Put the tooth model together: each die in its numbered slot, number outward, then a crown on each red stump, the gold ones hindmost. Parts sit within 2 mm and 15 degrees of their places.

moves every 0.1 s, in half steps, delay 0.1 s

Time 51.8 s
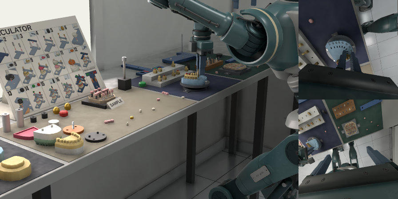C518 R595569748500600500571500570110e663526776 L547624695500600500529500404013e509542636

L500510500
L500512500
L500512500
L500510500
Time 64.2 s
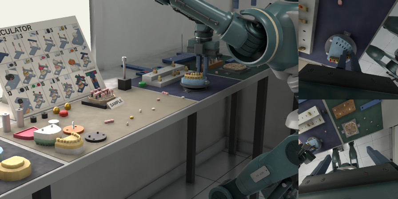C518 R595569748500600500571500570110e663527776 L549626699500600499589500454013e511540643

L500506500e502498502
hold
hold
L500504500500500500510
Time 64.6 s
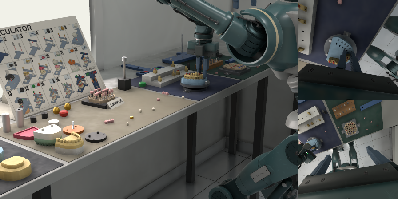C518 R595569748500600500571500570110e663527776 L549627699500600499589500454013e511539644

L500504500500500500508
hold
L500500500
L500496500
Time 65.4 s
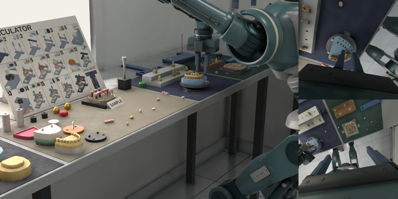C518 R595569748500600500571500570110e663527776 L549622700500600499589500454021e512538642

L447478569500510500500
L436496582500512500500e498514546
L429506590500514500500e499518554
L429510590502516500500e501522558
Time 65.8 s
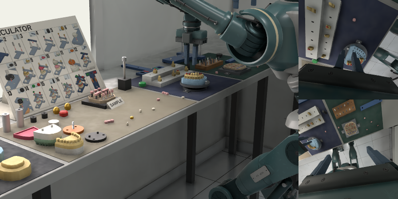C518 R595568748500600500571500570110e663527776 L537618715500600499585500447021e511540647

L438522581502514500500
L450536566502510500500
L470552539
L489558515502502502500
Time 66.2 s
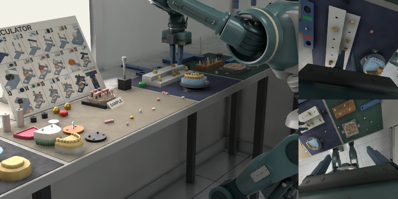C518 R595569748500600500571500570110e663526776 L525624730500600499580499440021e511546659

L498552502
L500540498
L502522498500500500500
L502508500
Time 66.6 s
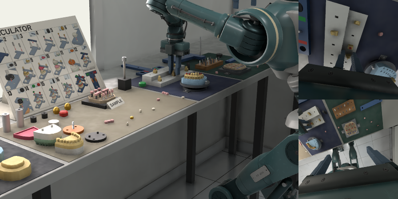C518 R595569748500600500571500570110e663526776 L525634730499600499580500440021e510551662

hold
hold
L500500500500500500487
hold
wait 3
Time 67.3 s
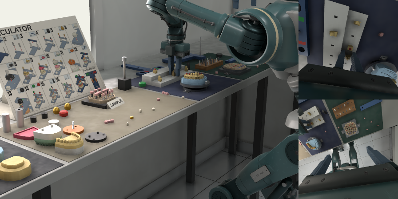C518 R595569748500600500571500570110e663526776 L525634731499600499580500440021e510551663

hold
L500496500
L500480500
L500460498500500500504
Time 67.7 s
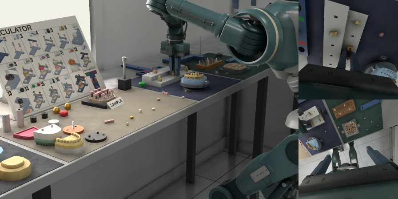C518 R595569748500600500571500570110e663526776 L525634731499600499580500440013e510551663

L502438496
L507428491500498500500e510462481
L520440478500486500500
L534466461500474500500
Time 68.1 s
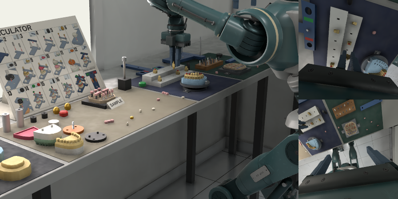C518 R595569748500600500571500570110e663526776 L525622730499600500580500440013e511546659

L543484448500466500500
L548492442500462500500
L552494441498460500500
L554494439498460498500e509470465
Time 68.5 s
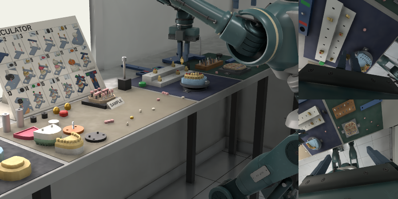C518 R595569748500600500571500570110e663526776 L534617720499600500591501459013e512540652

L552494439500460498500
L550498438500462500500
L543508450500468500500
L531522465498476500500
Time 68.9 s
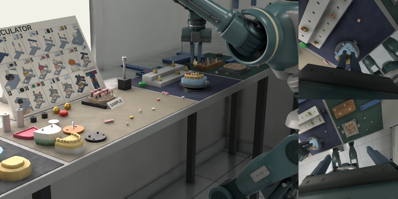C518 R595569748500600500571500570110e663526776 L545616707499600500599501487013e514534644

L516532483498486500500
L505534494
L500522500
L500510500
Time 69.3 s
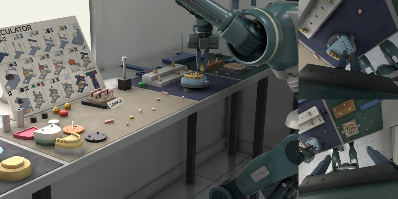C518 R595569748500600500571500570110e663526776 L549622702499600499600501498013e514534645

hold
hold
L500502498500502498500
L500506496
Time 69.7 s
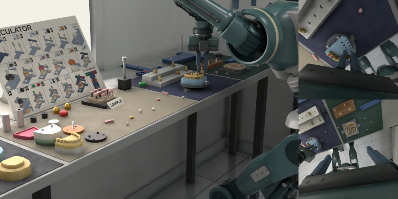C518 R595569748500600500571500570110e663526776 L549623702499600499600501498013e514535646

L498510496
L498510498
L500510500
L500512500
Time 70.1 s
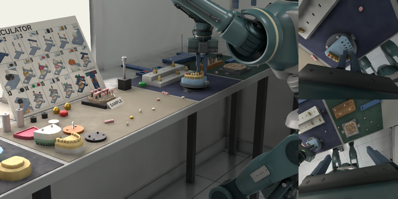C518 R595569748500600500571500570110e663526776 L549625702500600499600500497013e513536645

L500512500
L500510500
L500506500
hold
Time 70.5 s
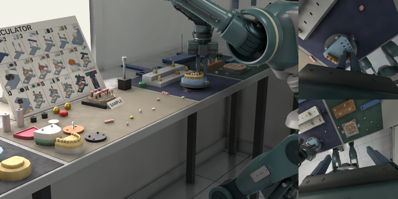C518 R595569748500600500571500570110e663526776 L549627702500600499600500497013e513537646

hold
L500504500500500500510
L500504500500500500508
L500502500
hold
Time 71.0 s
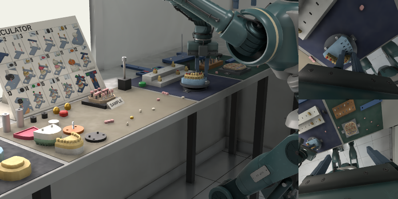C518 R595569748500600500571500570110e663526776 L549628702500600499600500497021e513537647

L500490500e506490497
L500474500
L497458506500502500500
L492452517500506500500
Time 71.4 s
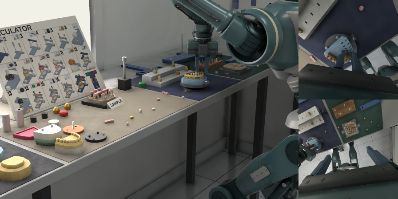C518 R595569748500600500571500570110e663526776 L549625702500600499600500497021e514535646

L480462540500516500500
L466480567500526500500
L458494586500532500500
L455500594500534500500e502522564
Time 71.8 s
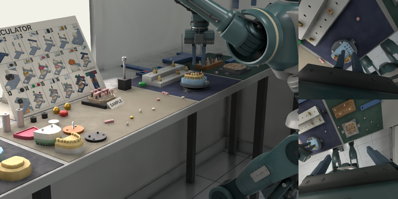C518 R595569748500600500571500570110e663526776 L545618710500600499599500487021e514535647

L455500594500536500500e506522565
L453500594502536500500
L453500594502534500500
L453500594502534502500
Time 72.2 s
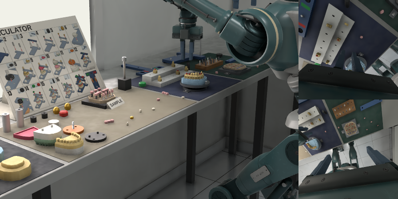C518 R595569748500600500571500570110e663526776 L535617729500600499593499462021e515541661

L460506587502532502500
L465518569502528500500
L475532548502518500500
L488546523
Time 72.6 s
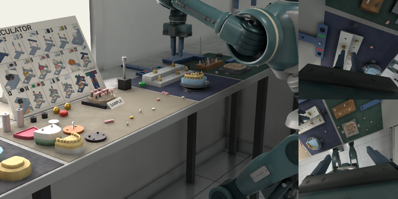C518 R595569748500600500571500570110e663526776 L527619747500600499582500442021e517548674

L497548506
L500540500
L500526500500500500500
L500512500
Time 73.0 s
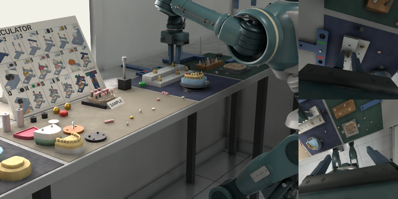C518 R595569748500600500571500570110e663526776 L525628750499600500580500440021e517554677

hold
hold
hold
L500500500500500500487
hold
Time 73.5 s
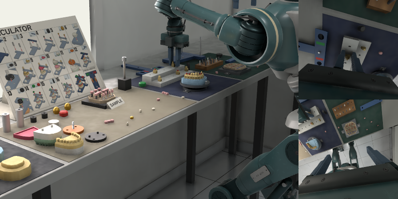C518 R595569748500600500571500570110e663526776 L525630750500600500580500440021e517555678

hold
hold
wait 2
L500488500500500500504e504488500
L500470500
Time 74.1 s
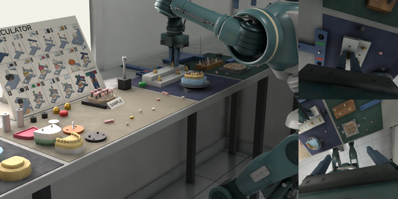C518 R595569748500600500571500570110e663526776 L525630750499600500580500440013e517555678

L505452492500498500500
L510448481500490500500
L515456465500480500500
L522476454500470500500
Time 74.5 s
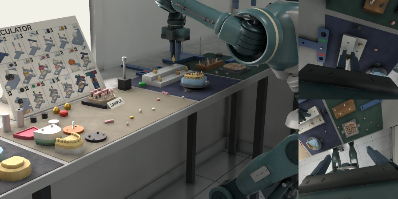C518 R595569748500600500571500570110e663526776 L526621748499600500582500442013e518549675

L527490446500464500500
L530496441498460500500
L530496439498460500500e496468455
L530496437498460500500e500468456
